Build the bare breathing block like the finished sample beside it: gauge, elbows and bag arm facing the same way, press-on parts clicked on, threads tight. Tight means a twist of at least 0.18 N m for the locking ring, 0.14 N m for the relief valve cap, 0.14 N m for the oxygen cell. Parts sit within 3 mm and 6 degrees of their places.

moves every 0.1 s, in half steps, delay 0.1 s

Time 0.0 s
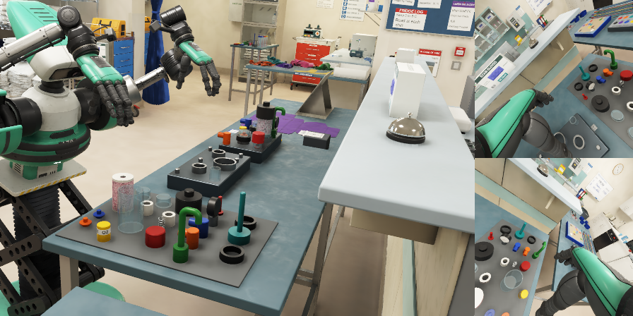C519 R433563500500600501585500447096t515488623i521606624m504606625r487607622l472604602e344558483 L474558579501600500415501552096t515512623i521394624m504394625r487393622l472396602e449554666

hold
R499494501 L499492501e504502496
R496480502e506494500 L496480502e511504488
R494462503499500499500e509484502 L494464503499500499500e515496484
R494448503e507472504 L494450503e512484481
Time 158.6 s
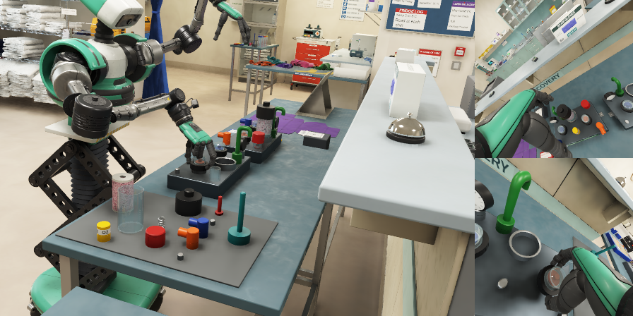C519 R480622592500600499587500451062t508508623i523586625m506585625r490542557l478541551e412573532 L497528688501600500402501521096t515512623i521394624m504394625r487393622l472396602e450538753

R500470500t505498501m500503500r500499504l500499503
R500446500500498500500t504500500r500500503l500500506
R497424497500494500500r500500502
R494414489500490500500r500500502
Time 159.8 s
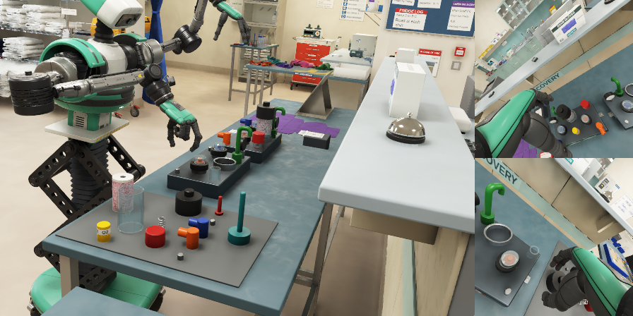C519 R466600563500600500596500471053t515513624i524580625m506582625r490540566l478540559e369556521 L496528688501600500402501521096t515512623i521394624m504394625r487393622l472396602e449538753

R449500399500484500500t501500500i500499500m500499500e377468527
R448500397500484500500t500501500i500499500m500499500e394476535
R451500397500482500500t500508499i500496499m500496499r500500499l501500499e409482536
R451498397500482500500t499500500i500499500m500499500r500500501l501499500e428488534
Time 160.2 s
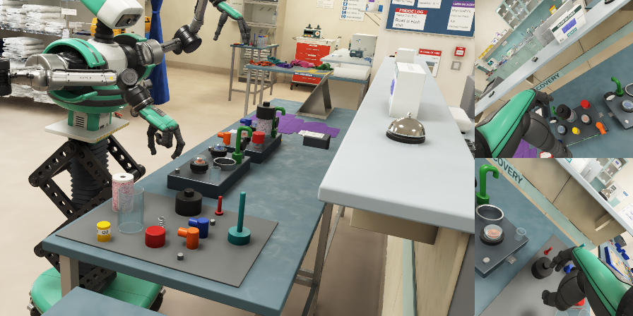C519 R455600542500600500598500483047t515516624i524577625m506578625r490540566l478540559e346550528 L496528688501600500402501521096t515512623i521394624m504394625r487393622l472396602e450538753

R449498399500484500500t500499500
R447500399499484501500t500497501m500501501r500500501
R447502399499482501500
R449500399499482501500
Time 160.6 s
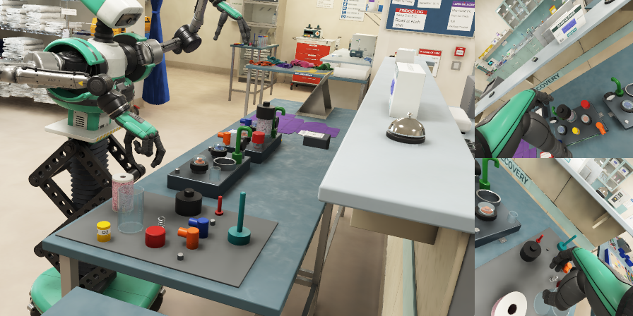C519 R444600521500600500600500494044t515517624i524576625m506577625r490540566l479539559e336549533 L496528688501600500402501521096t515512623i521394624m504394625r487393622l472396602e449537753

R451500400500482500500
R452504404500484500500e496516502
R459516418499486501500e504520496
R468536435499486501500
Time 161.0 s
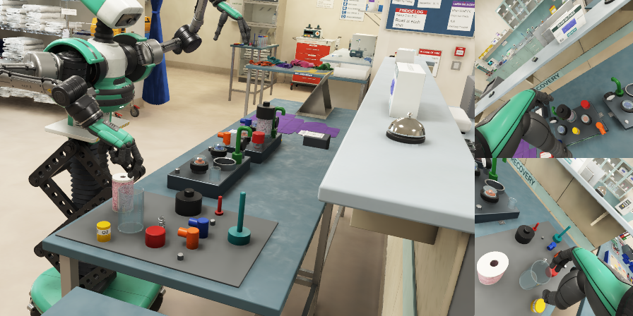C519 R433601501500600500600500506044t515518625i524576625m506576626r490540566l479539559e335552534 L496528688501600500402501521096t515512623i521394624m504394625r487393622l472396602e450538753

R478562456499484501500
R486584474499486501500
R495582490499490499500
R499568499
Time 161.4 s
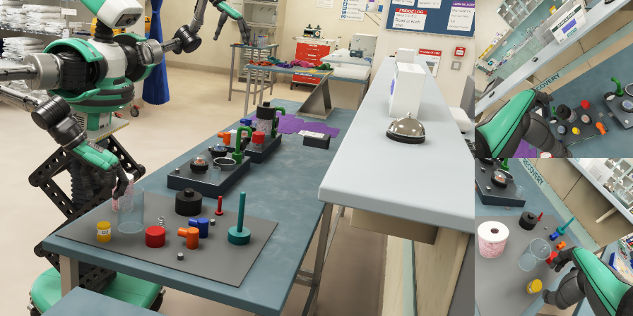C519 R429615493499600500599501516044t515518625i524576625m506576626r490540566l479539559e338554532 L496528688501600500402501521096t515512623i521394624m504394625r487393622l472396602e449537753

R500548500
R499530501
R499514501
hold
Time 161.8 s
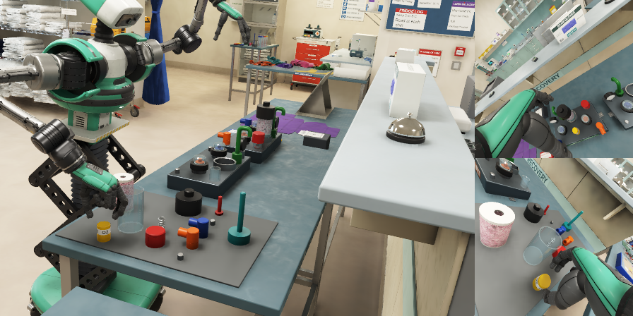C519 R429624493500600500598500517044t515518625i524576625m506576626r490540566l479539559e339555531 L496528688501600500402501521096t515512623i521394624m504394625r487393622l472396602e449537753

hold
hold
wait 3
R500516500
R500534500t500504500i500497500m500497500
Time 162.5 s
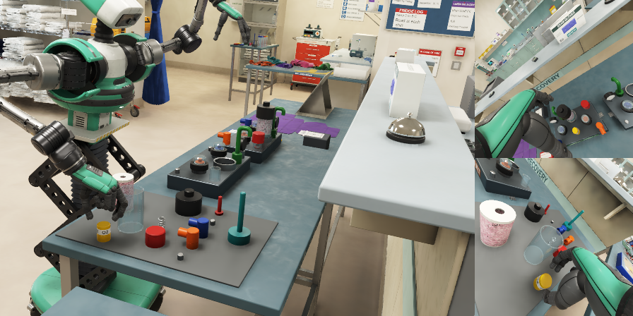C519 R429624493500600499598500517044t515518625i524576625m506576626r490540566l479539559e339555531 L496528688501600500402501521096t515512623i521394624m504394625r487393622l472396602e449537753

R500538500t500506500i500495500m500495500
R500528500t500506500m500495500
R500514500t500505500i500495500m500494500
Rt500505500i500495500m500494500
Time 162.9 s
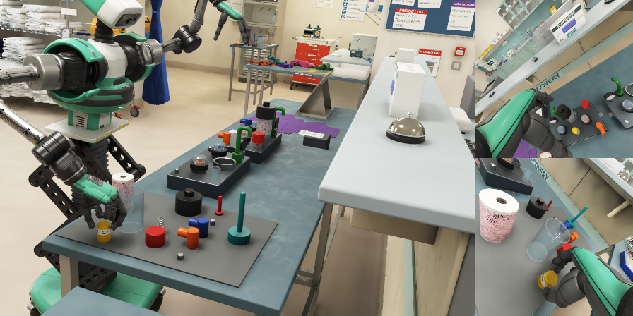C519 R429631493500600500598500517033t515523625i524572625m506572626r490540566l479539559e341556530 L497528688501600500402501521096t515512623i521394624m504394625r487393622l472396602e449537753

Rt500505500i500495500m500494500
Rt500505500i500495500m500494500
Rt500504499i500499500m500498499
R500500500t501512497i499496499m500495498r500501498l500501499
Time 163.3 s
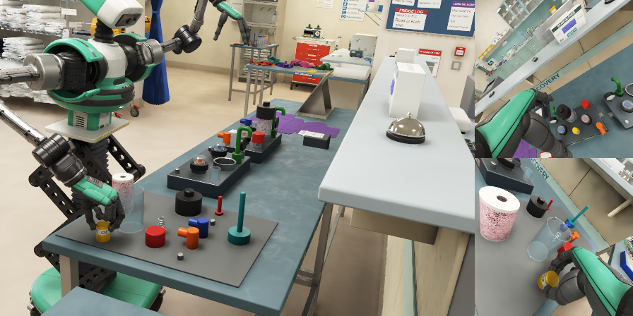C519 R429631493500600499598500517027t515525625i524567626m506567626r490540566l479539559e341556530 L496528688501600500402501521096t515512623i521394624m504394625r487393622l472396602e449537753

Rt501520494i499493498m499492496r500500497l500500497
Rt501521493i499491497m499490496
R500486500t501521493i499489497m499489496r500500497l501500497
R500464500r500500497l501501497
